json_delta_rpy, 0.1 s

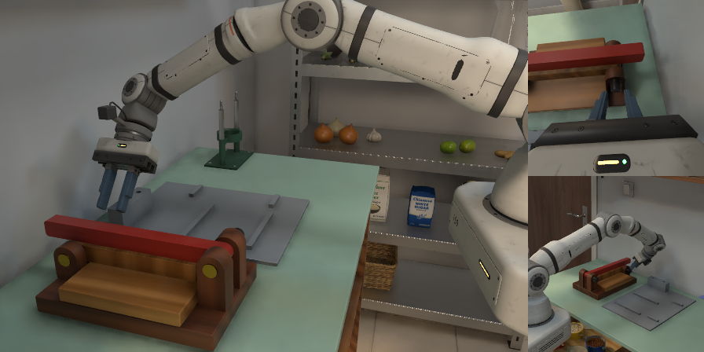R 787 -33 110, 13 63 -77, 98 -20 0, 30. Base. Camera 434 748 489, 9 -93 -37, -100 -10 1

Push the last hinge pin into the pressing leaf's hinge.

{"arm": {"position": {"x": -1.6, "y": -7.7, "z": 13.7}}}
